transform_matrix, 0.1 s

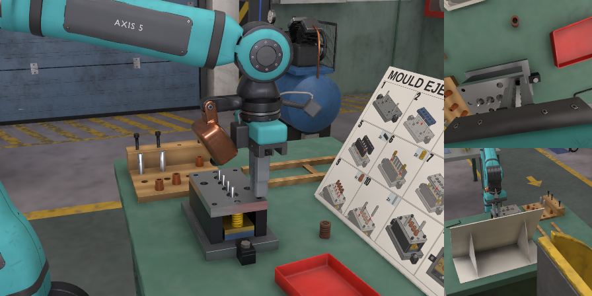R 425 -66 105, 0 0 -100, 3 -100 0, 11. Camera 170 -744 431, 26 91 -34, 96 -27 -1
matrix: 0.999 0.034 0.005 0.425 0.034 -0.999 -0.004 -0.066 0.005 0.004 -1.000 0.105; gripper: 0.011

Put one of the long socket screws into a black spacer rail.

matrix: 0.978 0.207 0.004 0.426 0.207 -0.978 -0.003 -0.065 0.004 0.003 -1.000 0.105; gripper: 0.026
